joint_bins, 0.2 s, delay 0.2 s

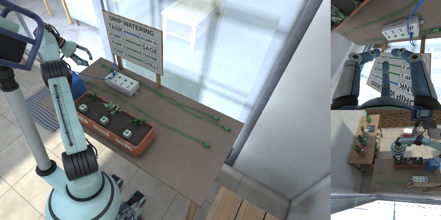R joints -61 44 47 -46 101 27, 414 423 1063, 39 -52 -76, 83 56 5, 30, tips 0 -23 147, 20 11 147, -20 12 147. Torso joints 192. Base. Camera -181 -505 1855, 53 35 -77, 55 -83 0

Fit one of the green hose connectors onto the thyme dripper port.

138 127 132 130 133 83 54 128 128 128 128 128 128 128 128 128 128 128 128 128
